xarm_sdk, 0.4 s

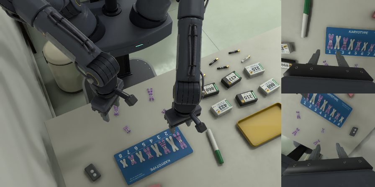R 520 -147 178, -1 0 -100, 69 -73 0, 52. L 599 70 70, 0 0 -100, 13 -99 0, 54. Camera 995 -188 1021, -51 15 -85, 32 95 -2
right.set_servo_cartesian([520.1, -146.7, 177.9, -179.8, 0.4, 43.5])
right.set_gripper_position(404)
left.set_servo_cartesian([599.5, 70.3, 70.1, -179.9, 0.0, 7.4])
left.set_gripper_position(417)

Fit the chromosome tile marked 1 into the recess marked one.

right.set_servo_cartesian([520.2, -146.6, 178.0, -179.8, 0.3, 43.5])
left.set_servo_cartesian([555.2, 92.7, 106.9, -179.8, 0.3, 7.4])
left.set_gripper_position(848)
